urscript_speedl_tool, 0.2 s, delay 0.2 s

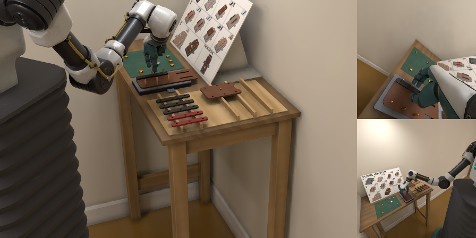R -116 789 1742, -1 100 3, -29 -3 96, 23, tips 15 28 125, 24 66 125, 6 65 125, -10 40 61, -22 40 55. Base. Camera 851, -2 50 87, 100 4 0

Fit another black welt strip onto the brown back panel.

speedl(in_tool([-0.019, -0.202, -0.005, 0.01, 0.03, -0.04]), a=5)
rq_move(197)
set_thumb([0.000, 0.000, 0.000])
set_index([0.000, 0.000, 0.000])
set_middle([0.000, 0.000, 0.000])
set_ring([0.000, -0.001, 0.005])
set_little([0.000, 0.000, 0.000])
set_base([0.000, 0.000, 0.00])
